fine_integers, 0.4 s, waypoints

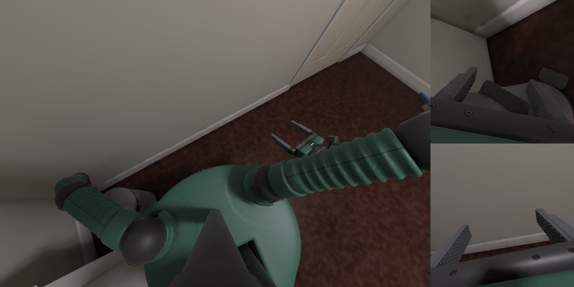R 236 -412 696, 92 21 -34, 21 -98 -2, 110. L 297 678 329, -49 38 -79, 75 -28 -60, 85. Base. Head -22 69. Camera 83 -20 1276, 33 -14 -93, -38 -93 0
23588,-41223,69637,-24482,-2462,-17136,11000,29693,67849,32867,-20931,-13627,2827,8501,0,0,0,-3849,12000

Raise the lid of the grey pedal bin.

23572,-41256,69628,-24468,-2455,-17152,11000,29693,67849,37867,-19910,-15220,2936,8501,26,-15,-12,-3849,12000
